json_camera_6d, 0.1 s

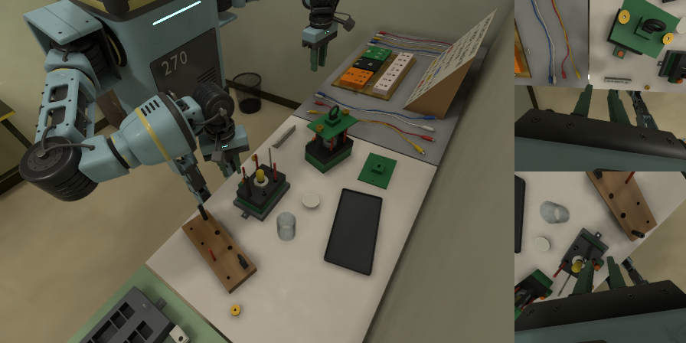R -68 -4 715, 11 67 73, -96 26 -8, 25. L 197 -347 875, 10 66 74, -72 56 -40, 29. Base. Camera 731, -10 -65 -75
{"right": {"position": [-0.068, -0.004, 0.715], "rotation": [0.243, 0.697, -0.674, -0.963, 0.256, -0.083], "gripper": 0.025}, "left": {"position": [0.197, -0.347, 0.875], "rotation": [0.685, 0.498, -0.532, -0.722, 0.562, -0.403], "gripper": 0.029}, "base": [0.000, 0.000, 0.000]}

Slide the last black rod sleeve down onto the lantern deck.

{"right": {"position": [-0.115, 0.014, 0.712], "rotation": [0.240, 0.702, -0.670, -0.965, 0.250, -0.083], "gripper": 0.025}, "left": {"position": [0.197, -0.347, 0.875], "rotation": [0.685, 0.498, -0.532, -0.722, 0.563, -0.402], "gripper": 0.029}, "base": [0.000, 0.000, 0.000]}
